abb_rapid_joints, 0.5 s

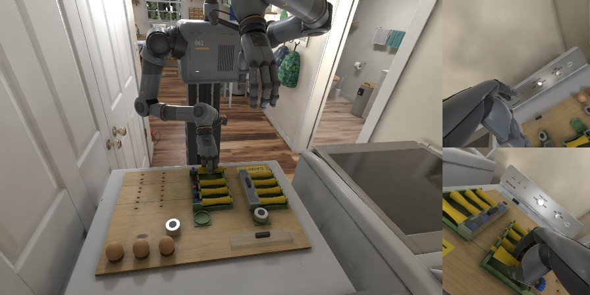R joints -6 21 -46 121 -19 -78 54, 424 -80 988, 0 2 -100, 100 -8 0, 14, tips 17 31 124, 25 61 125, 6 61 124, -13 42 57. L joints 102 42 -70 79 -106 82 -120, 605 -37 1359, 0 0 -100, -100 0 0, 96, tips 17 13 122, 29 -106 123, 6 -107 125, -18 -107 121. Torso joints 852. Base. Camera 1093 -257 1546, -80 25 -55, 27 96 5
T_ROB_R: MoveAbsJ [-6.3,20.8,-46.4,120.8,-19.1,-78.3,54.3], vmax, fine, tool0;
T_ROB_R: g_MoveTo 13.6;
T_ROB_R: Set_thumb [16.7,31.0,123.6];
T_ROB_R: Set_index [24.8,61.2,124.9];
T_ROB_R: Set_middle [5.6,61.0,124.4];
T_ROB_R: Set_ring [-13.5,42.0,56.7];
T_ROB_L: MoveAbsJ [102.1,42.0,-70.5,79.2,-105.8,82.4,-120.1], vmax, fine, tool0;
T_ROB_L: g_MoveTo 96.0;
T_ROB_L: Set_thumb [16.8,12.6,122.0];
T_ROB_L: Set_index [29.1,-106.0,123.5];
T_ROB_L: Set_middle [5.6,-106.9,124.6];
T_ROB_L: Set_ring [-18.0,-107.0,121.0];
Set_torso [851.8];
Set_base [0.0,0.0,0.0];

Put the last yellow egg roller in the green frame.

T_ROB_R: MoveAbsJ [-7.3,20.9,-46.7,117.1,-20.2,-73.9,56.2], vmax, fine, tool0;
T_ROB_R: g_MoveTo 0.2;
T_ROB_R: Set_thumb [18.7,46.5,119.0];
T_ROB_R: Set_index [24.0,51.4,121.7];
T_ROB_R: Set_middle [5.6,53.1,121.1];
T_ROB_R: Set_ring [-13.4,42.0,56.6];
